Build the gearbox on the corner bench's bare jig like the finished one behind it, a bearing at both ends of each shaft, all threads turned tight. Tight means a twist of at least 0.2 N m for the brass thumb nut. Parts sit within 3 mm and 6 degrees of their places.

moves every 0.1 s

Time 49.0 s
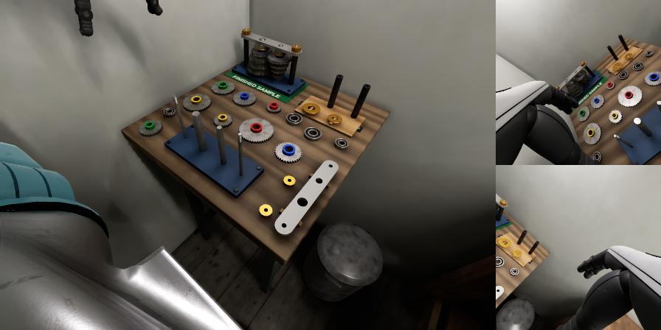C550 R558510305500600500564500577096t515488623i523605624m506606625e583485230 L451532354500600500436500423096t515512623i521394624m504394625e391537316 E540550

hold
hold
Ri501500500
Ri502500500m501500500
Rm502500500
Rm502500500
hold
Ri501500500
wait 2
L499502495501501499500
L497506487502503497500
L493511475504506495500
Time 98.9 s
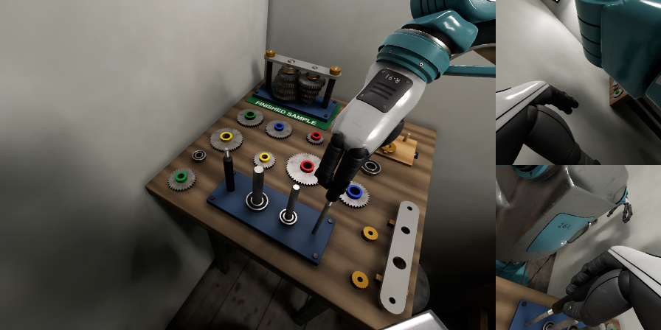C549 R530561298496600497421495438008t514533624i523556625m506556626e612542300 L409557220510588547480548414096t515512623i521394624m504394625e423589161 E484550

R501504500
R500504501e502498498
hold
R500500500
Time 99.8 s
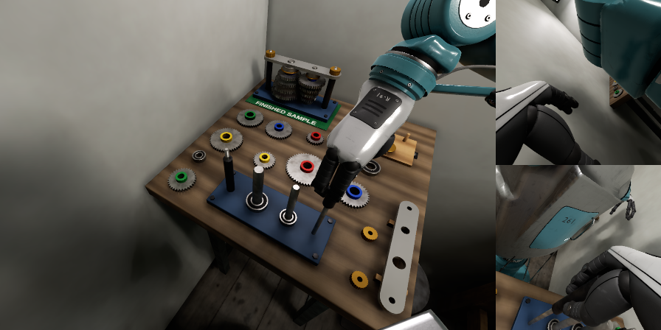C549 R530568299496600497421495438008t514533624i523556625m506556626e613544298 L409557220510588547480548414096t515512623i521394624m504394625e423589162 E484550

R500542500
R500545500
R500543500
R500534499
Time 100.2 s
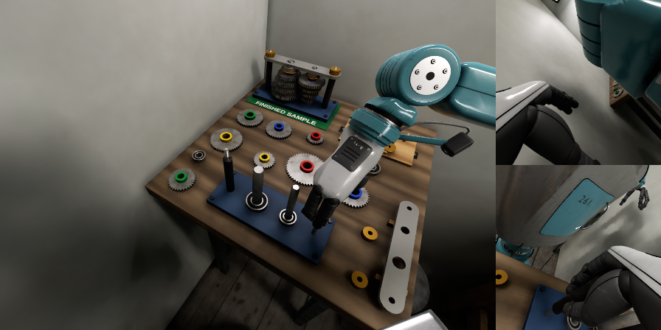C549 R530584299496600496421495438008t514533624i523556625m506556626e615549295 L409557220510588547480548414096t515512623i521394624m504394625e423589162 E484550

R500524499
R500512500
hold
R500499500
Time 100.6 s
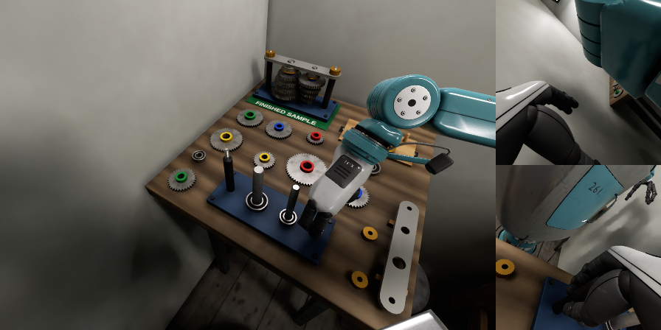C549 R530593298496600497421495438008t514533624i523556625m506556626e615551294 L409557220510588547480548414096t515512623i521394624m504394625e423589162 E484550

hold
Rt500511497i499496498m500494497
Rt500504499i500499499m500498499
R500499500t500499500i500501500m500501500
R500498500t500499500i500501500m500501500
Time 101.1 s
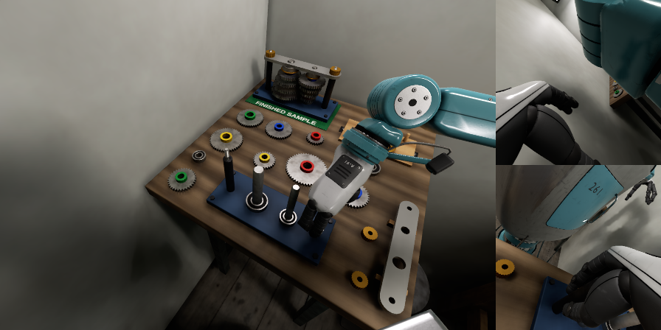C549 R530593298496600497421495438011t514531624i524557625m506558626e616551294 L409557220510588547480548414096t515512623i521394624m504394625e423589162 E484550

R500496500t500498500i500502500m500502500
R500487500500501500500t500498500i500502500m500502500
R500475500500502500500t500495499i500507500m500507499e501489502
R500461500500504499500t501490500i500512500m500513499e500484504
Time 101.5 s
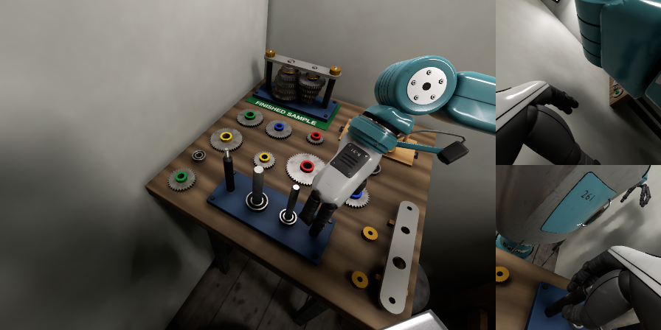C549 R530585298496600497420495440019t514528624i524562625m506563626e616549294 L409557220510588547480548414096t515512623i521394624m504394625e423589161 E484550

R500453501500506499500t501487500i500515500m500515499
R501452510500507499500t501491500m500511500
R502459521500507499500t501496500
R502482534500507499500
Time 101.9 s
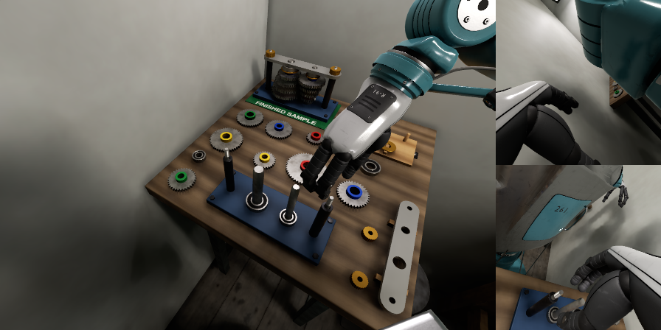C549 R531567303497600498415496447042t515518624i524575625m506575625e614543297 L409557220510588547480548414096t515512623i521394624m504394625e423589161 E484550

R503506543501507499500
R504525544501507499500
R504535540501507499500
R503539537501507499500e496510502
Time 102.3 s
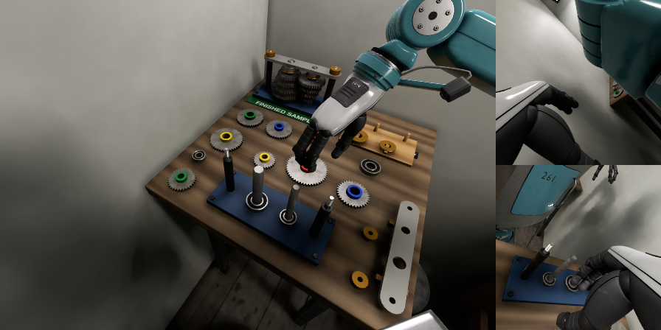C549 R532575320498600498410497456043t515517624i524575625m506576625e612546300 L409557220510588547480548414096t515512623i521394624m504394625e423589161 E484550

R503541536501507499500e495510503
R503541535501507499500
R503540533501507499500
R502533526501505499500
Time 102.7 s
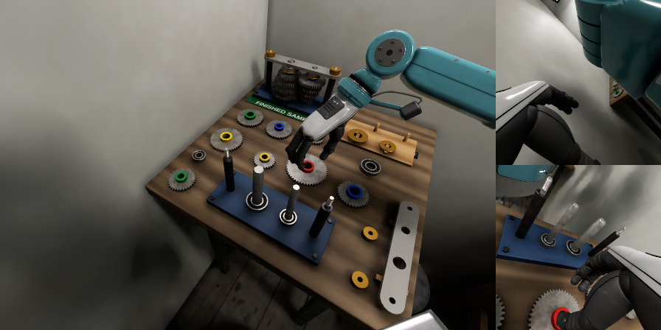C549 R534592335499600499406499466043t515517624i524575625m506576625e608552301 L409557220510588547480548414096t515512623i521394624m504394625e423589161 E484550

R501525517501503499500
R500514508
R500505502501501500500
hold
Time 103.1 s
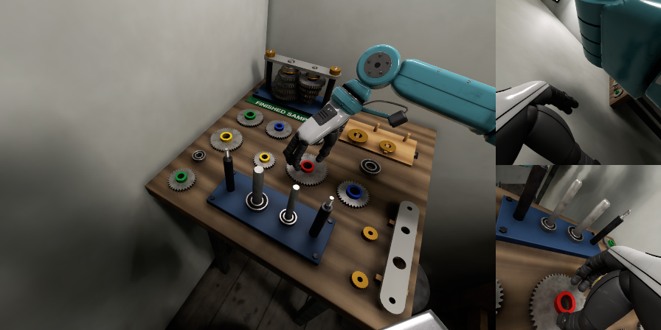C549 R534599340500600500405500469043t515517624i524575625m506576625e607554303 L409557220510588547480548414096t515512623i521394624m504394625e423589161 E484550

hold
R501503500t500503500i500498500m500498500
R501507501t500504500i500499500
R500509501t500508499i500497500m500496499
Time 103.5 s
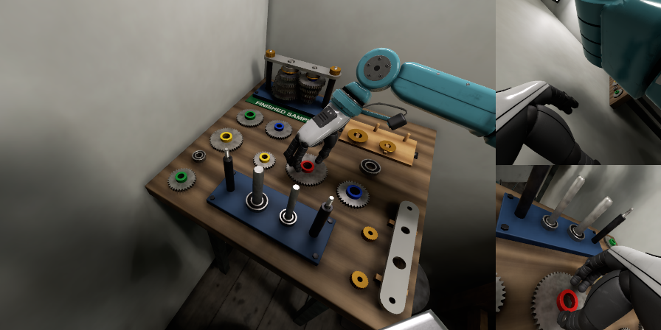C549 R534601340500600500405500469039t515520624i524574625m506574625e607555302 L409557220510588547480548414096t515512623i521394624m504394625e423589161 E484550

R500508500t500501500i500500501m500499500
Ri500499500
hold
R500501500t500498500
hold
Rt500501500i500498500m500497500
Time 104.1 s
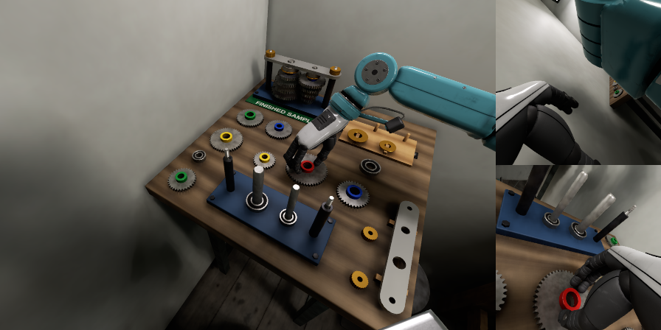C549 R534602340500600500405500469036t515521624i524573625m506573625e607555302 L409557220510588547480548414096t515512623i521394624m504394625e423589162 E484550

Rt500503500i500496500m500495500
hold
Rt500504500i500496500m500495500
Ri500496500m500495500
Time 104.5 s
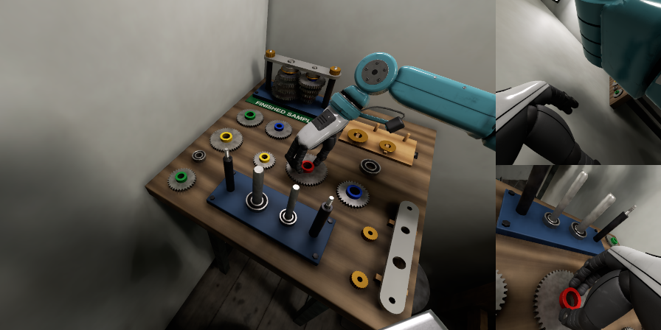C549 R534602340500600500405500469030t515523624i524569625m506568625e607555302 L409557220510588547480548414096t515512623i521394624m504394625e423589162 E484550

Rt500504500i500496500m500495500
Rt500504500i500496500m500495500
Rt499500500i500501500m500499500
Rt500509498i499497499m500496498
Rt501519495i499493498m500492496
Rt502525492i499489497m499489495
hold
Rt503523493i498489497m499488496
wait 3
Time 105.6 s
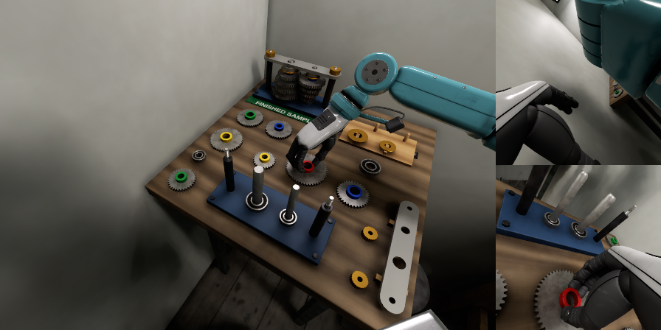C549 R534602340500600500405500469022t514526624i523565625m506563625e607555302 L409557220510588547480548414096t515512623i521394624m504394625e423589161 E484550

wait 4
R500500500
R500499500
R500497500
R499493500t503517496i499492498m500492497
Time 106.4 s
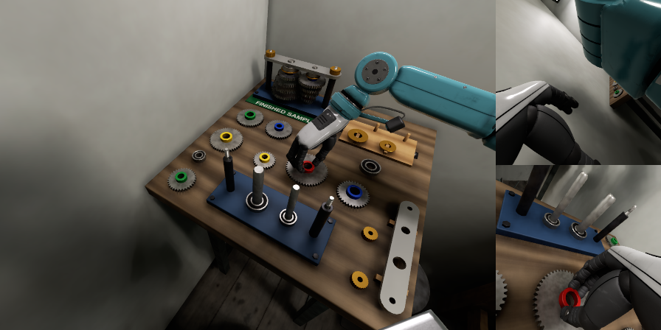C549 R534602340500600500405500469022t515527624i523565625m506563625e607555302 L409557220510588547480548414096t515512623i521394624m504394625e423589161 E484550

R497483498t502517495
R493472495t502520494i499490497m500491496
R487459490t501522493i499488496m500489495e499484505
R481451485t501523493
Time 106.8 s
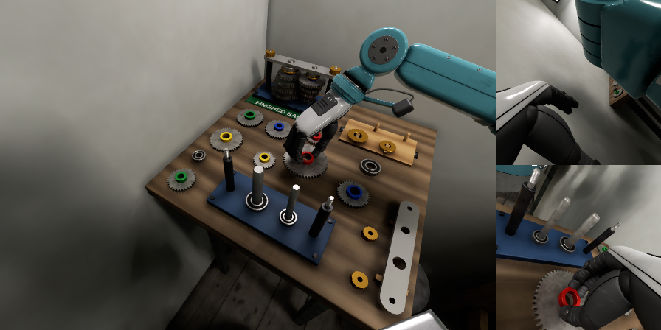C549 R530589337500600500405500469022t516527624i524565625m506563625e606552303 L409557220510588547480548414096t515512623i521394624m504394625e423589161 E484550

R479448482
R478449481
R474453479
R470461476
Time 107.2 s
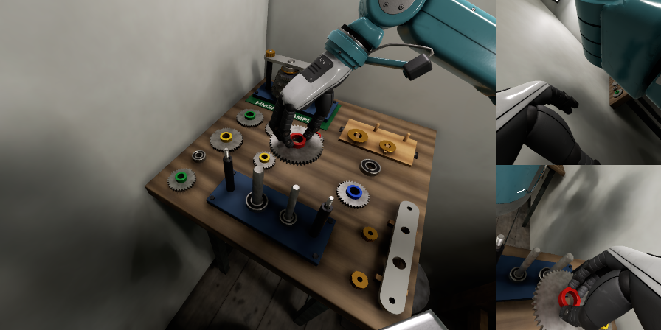C549 R520569328500600500405500469022t516527624i524565625m506563625e602545308 L409557220510588547480548414096t515512623i521394624m504394625e423589161 E484550

R464479471
R461496468e480497513
R468508473e483501510
R478512482e489504506
